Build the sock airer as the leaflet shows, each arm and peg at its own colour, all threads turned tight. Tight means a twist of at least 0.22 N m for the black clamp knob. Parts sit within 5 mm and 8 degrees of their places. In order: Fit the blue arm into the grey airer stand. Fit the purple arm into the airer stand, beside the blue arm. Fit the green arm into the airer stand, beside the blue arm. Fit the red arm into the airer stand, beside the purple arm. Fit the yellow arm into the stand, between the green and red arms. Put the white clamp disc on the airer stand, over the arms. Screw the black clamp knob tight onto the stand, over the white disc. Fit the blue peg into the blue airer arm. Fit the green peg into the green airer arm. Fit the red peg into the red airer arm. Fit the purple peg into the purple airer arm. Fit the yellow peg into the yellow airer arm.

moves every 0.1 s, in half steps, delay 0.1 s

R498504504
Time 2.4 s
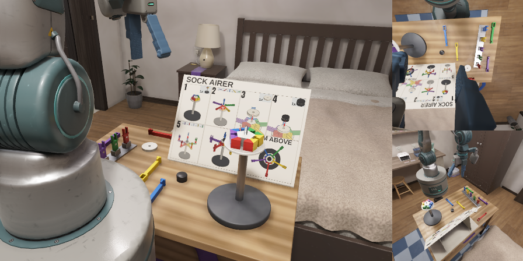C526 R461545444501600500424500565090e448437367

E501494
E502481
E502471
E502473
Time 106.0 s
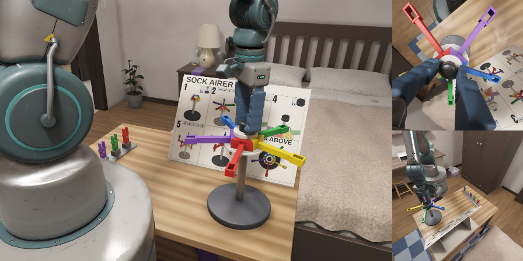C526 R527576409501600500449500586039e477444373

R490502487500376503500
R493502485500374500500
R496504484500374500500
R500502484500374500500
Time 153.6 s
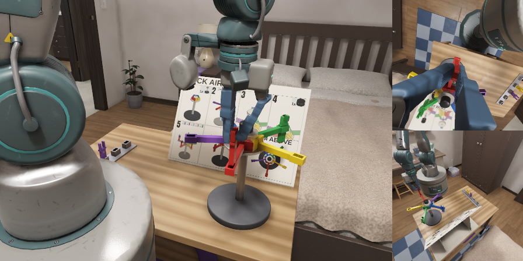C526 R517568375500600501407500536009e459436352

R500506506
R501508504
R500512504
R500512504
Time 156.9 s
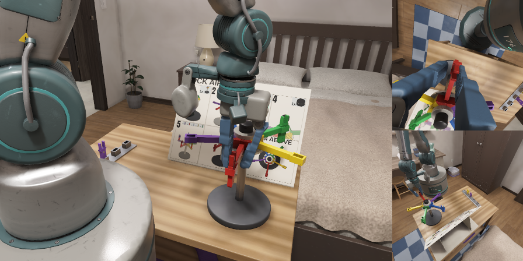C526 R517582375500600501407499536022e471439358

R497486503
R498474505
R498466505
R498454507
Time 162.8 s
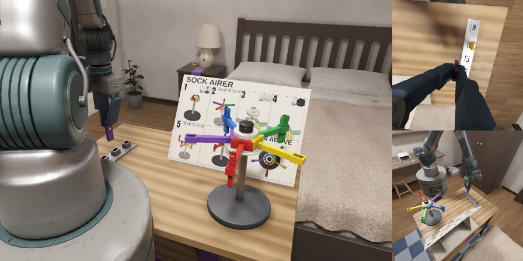C526 R438594448500600501423499564009e441452401

R604450431499556498500
R604450431499556499500
R605448430498558499500
R605448430497558498500
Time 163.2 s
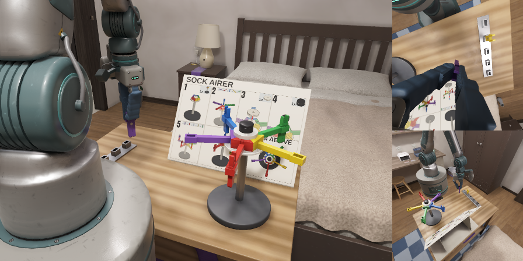C526 R459582433499600502454498589009e451443384

R606448431496558498500
R605450434496556499500
R601452435499550498500
R594454441498542498500
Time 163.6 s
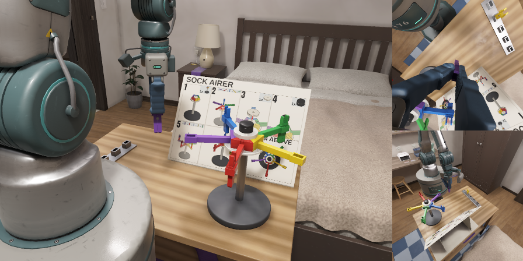C526 R480572419499600501491499600009e455438367

R581460449498530498500
R567470459496516498500
R551488471498506498500
R537504482498502498500
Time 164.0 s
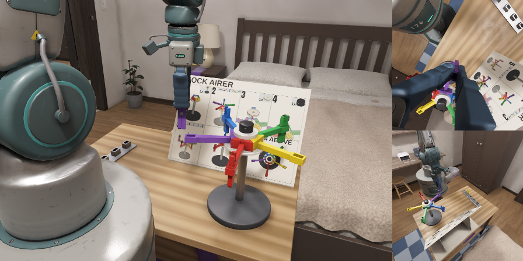C526 R494565409499600501505499600009e455436359

R522516493
R510518499
R502514504
hold
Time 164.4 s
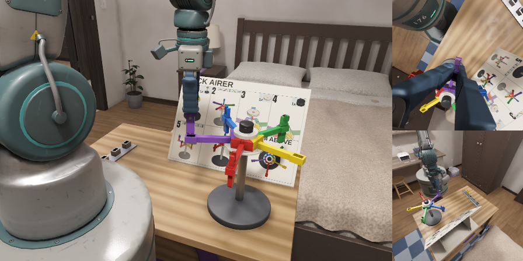C526 R497568407500600500506500600009e457437361

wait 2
R502502506
R502504508502500498500
R501506510
R501506510502500498500
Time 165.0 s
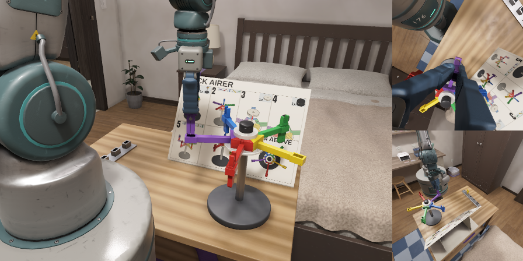C526 R497568407501600501506499600009e457437361

R501506510
R500508506
R500512504
R500512502
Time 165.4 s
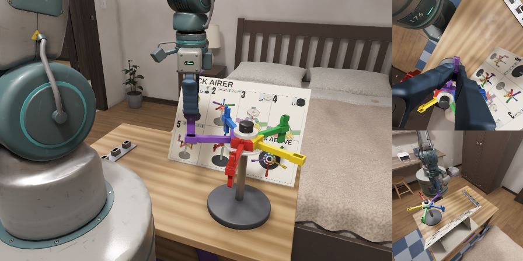C526 R497569408501600502506498600009e457437362

R502512504
R502512504
R500514504
R500514504
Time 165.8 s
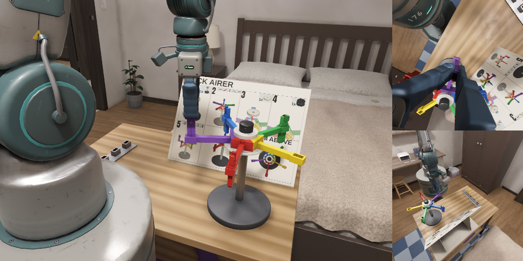C526 R497571408501600502506498600009e458438363

R500514504
R500514504
R500514502
R500514502
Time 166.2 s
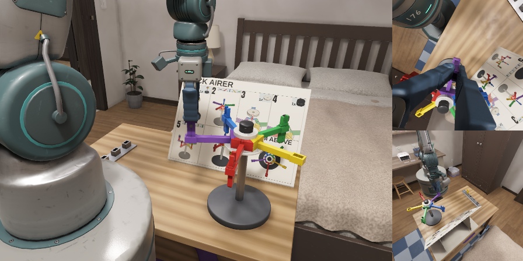C526 R497573408501600502506498600009e460438365

R500514504
R500514504500502498500
R500514504
R500512504
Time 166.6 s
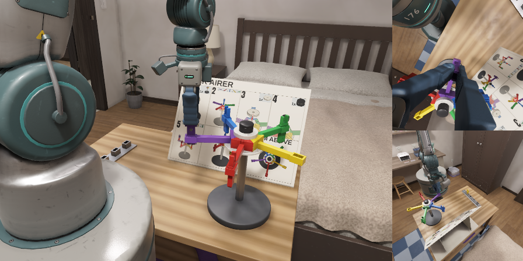C526 R497576408502600502506498600009e461439366

R502512504
R502514504
R502514504
R502514504
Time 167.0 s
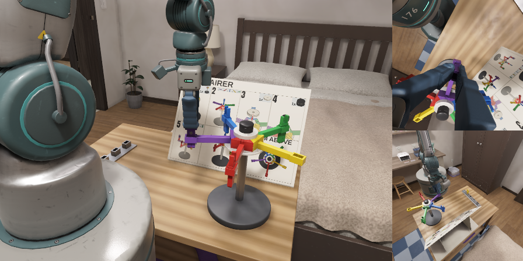C526 R497578408502600502506498600009e462439368

R500514504
R500514504
R502514504
R502514502
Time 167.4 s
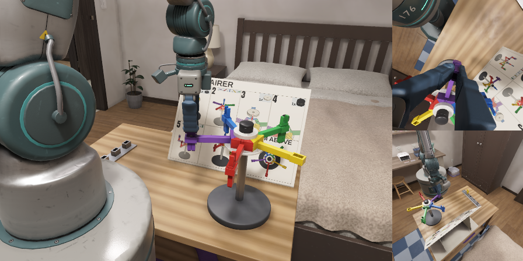C526 R497580408502600502506498600009e464440370

R502512504
R500500504
hold
hold
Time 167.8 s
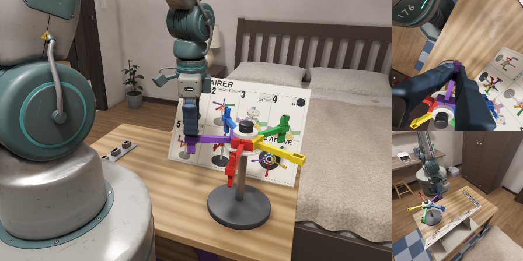C526 R497581408502600502506498600009e464440370

hold
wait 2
R502502504500500500513
hold
hold
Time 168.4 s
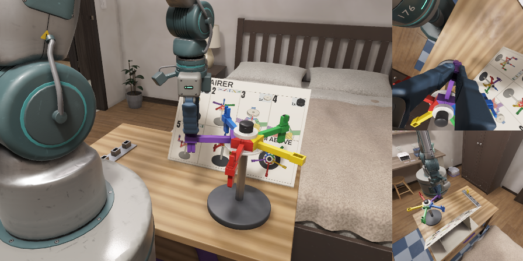C526 R497581408502600502506498600009e464440370

hold
R498500504
R498490506
R500478506
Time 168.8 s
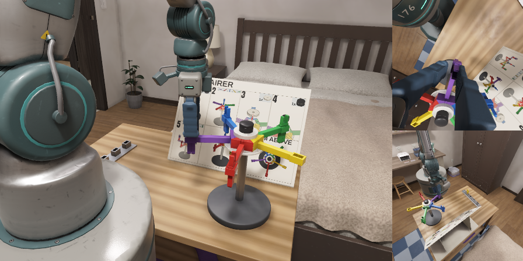C526 R497580408502600502506498600022e463440369

R500468506
R496464506
R487464511
R469476518498498500500
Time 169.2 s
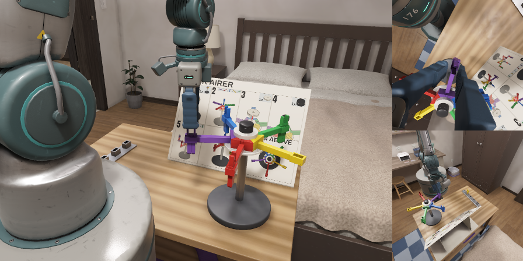C526 R497573409502600502506498600022e459438364

R446502528498494500500
R422528537498484502500
R402546547500468502500
R389552554500452502500
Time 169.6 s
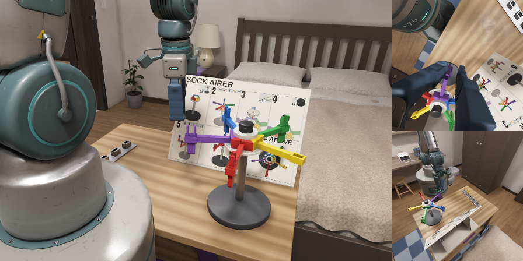C526 R484574414502600501499499600022e456438368

R381554555500442502500
R379556556499438504500
R379556556499436504500
R379556555499436504500
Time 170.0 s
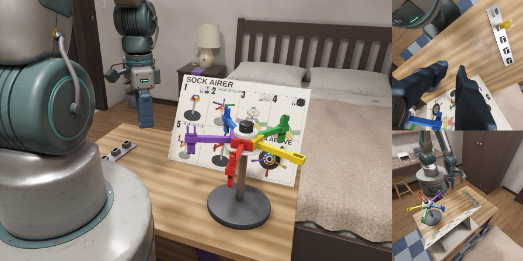C526 R461585425502600501460500592022e450443383

R379554558500436504500
R380554555499438504500
R383554557500440503500
R388552554500446503500
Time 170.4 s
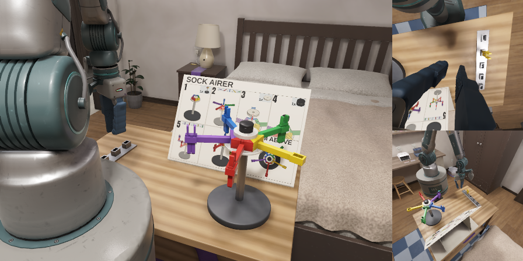C526 R436595436501600500425501566022e438451398

R399546549500460503500
R418544539499476503500
R449548527501488502500
R473550517
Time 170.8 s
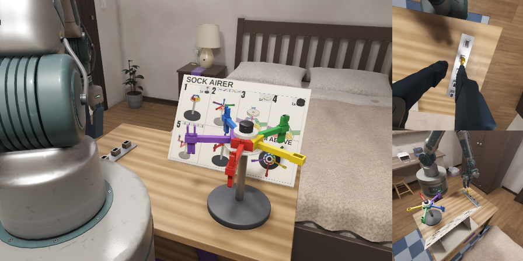C526 R418604444501600499411501545022e427459408

R491540509
R497526504
R500514504
hold
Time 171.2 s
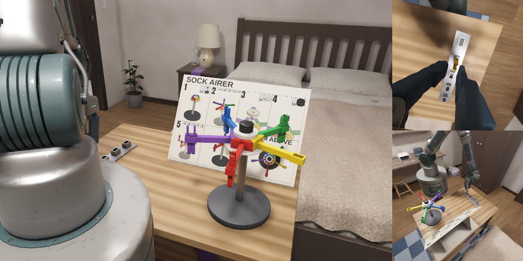C526 R416611445500600500410500544022e426463412

hold
hold
R499512503
R498524505498498501500
R498538505
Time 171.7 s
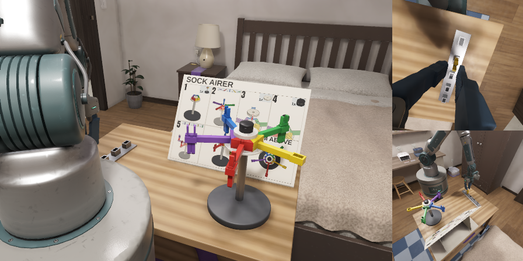C526 R416612445500600500410500544022e425464413

R498542505
R499538503
R501530502
R504522503
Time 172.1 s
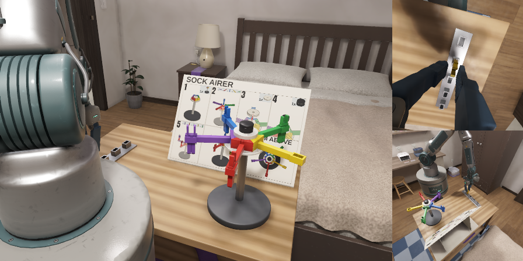C526 R415619446500600499410500543022e424469418

R504516503501500502478
hold
R501504502500500500500
hold
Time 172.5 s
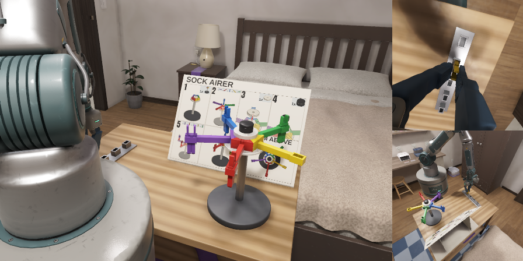C526 R416622445499600500410499544009e425470419

hold
hold
R500502504
R500492504
R499478503
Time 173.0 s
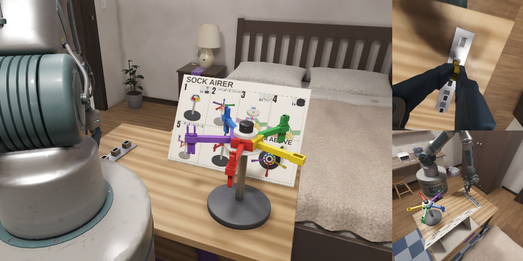C526 R416621445499600500410500543009e425469418

R499458503
R501442502
R504420503500498500500
R509404500500496500500
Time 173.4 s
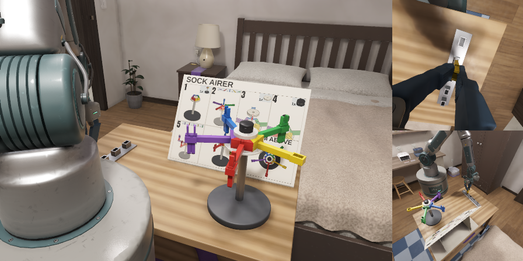C526 R416611445499600500410499543009e427461410

R516394497498492501500
R525396493497490499500
R536398488497486499500
R546400485499480498500
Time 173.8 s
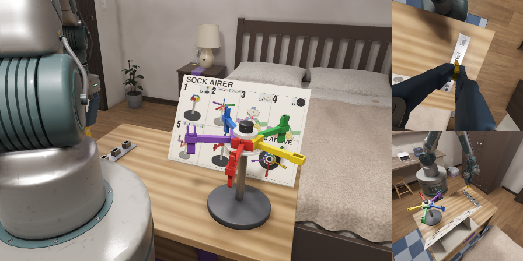C526 R420589444499600500408499538009e434448393

R560406478498474501500
R573414472498472501500
R585428468498472501500
R588440466500470498500
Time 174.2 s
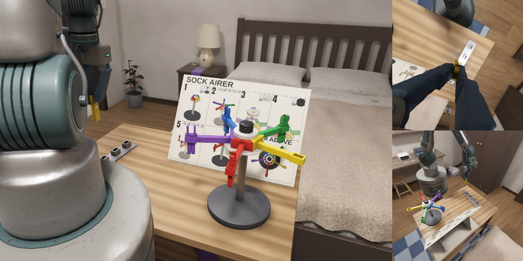C526 R433570438498600500402498521009e442439375

R593454464500470498500
R597464460498470498500
R607474457498470498500
R615480456498470498500
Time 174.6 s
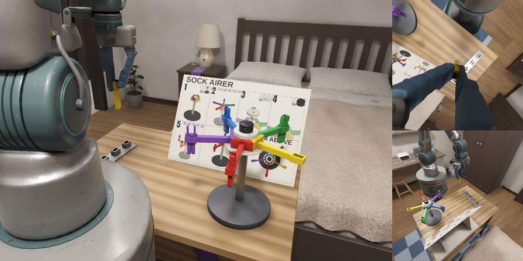C526 R452560429498600500400498500009e447436362

R623484453500468498500
R628486451500466496500
R630488448499464496500
R630488450499464496500
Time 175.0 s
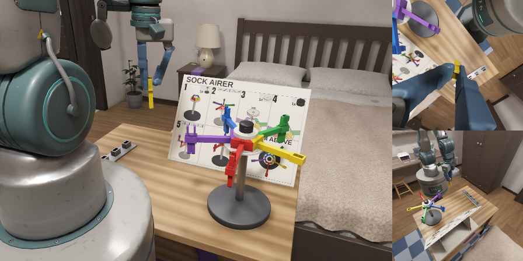C526 R477556418498600501403498478009e449436355

R631488449499464498500
R633486449499464497500
R632486450499464497500
R633486448499464497500
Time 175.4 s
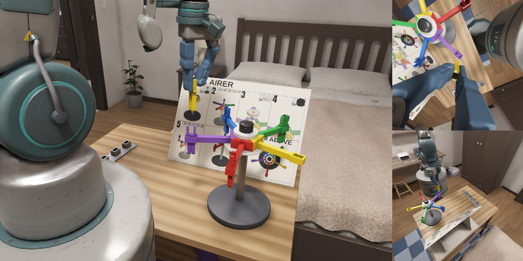C526 R503553407498600501411499454009e454436355

R632486448497464496500
R632488447498466496500
R628490450498468496500
R621494455500472497500
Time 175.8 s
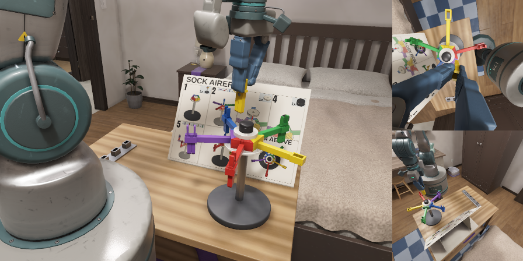C526 R529549395498600500425499434009e465438357

R607508461500480497500
R594526464500486497500
R573550473500490497500
R554566482499492499500
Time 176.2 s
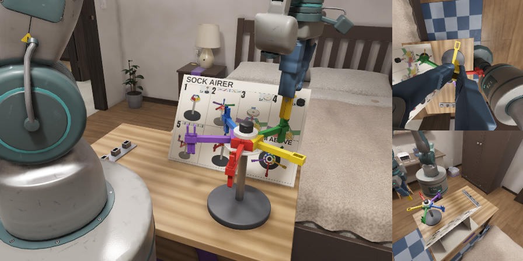C526 R550551386499600500435500424009e477442359

R532572491
R516566497499498498500
R506550501
R501532502
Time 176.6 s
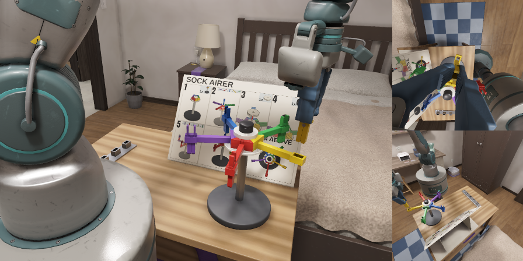C526 R555565384499600500437499422009e486445362

R503516503
hold
R501504504
hold
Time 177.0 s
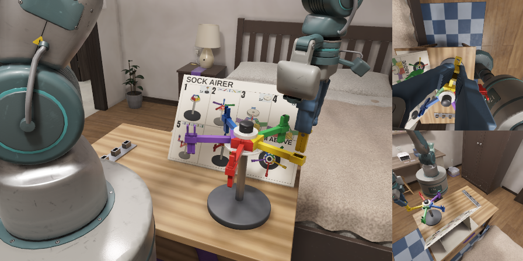C526 R555567384499600500437500422009e487446362

hold
R500504503
R497506500499500498500
R496508498
R496508498499500498500
R497510500
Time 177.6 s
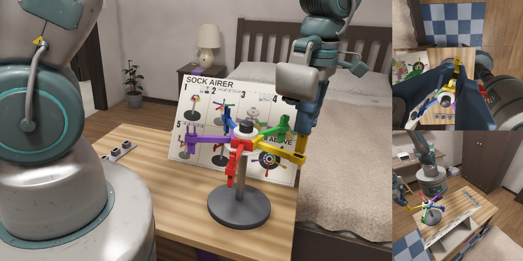C526 R554568383500600499437500422009e486446362

R498512501
R500512503
R500512503
R501512504
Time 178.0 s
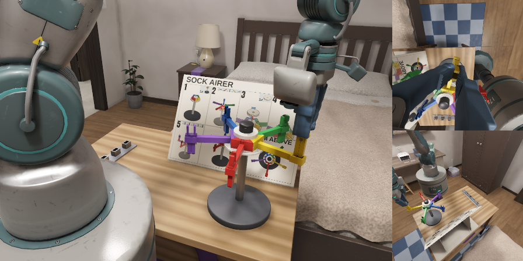C526 R554570383501600499437500422009e487446362

R501512504
R501514504
R500514503
R500514503
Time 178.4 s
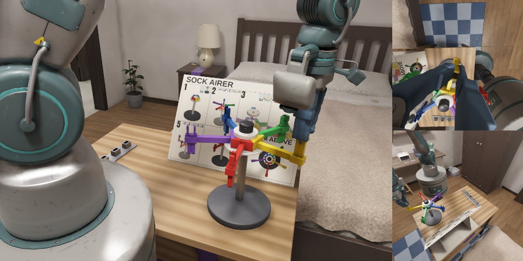C526 R554572383500600499437500422009e488447363

R500514503
R501514504
R501514504
R501514504
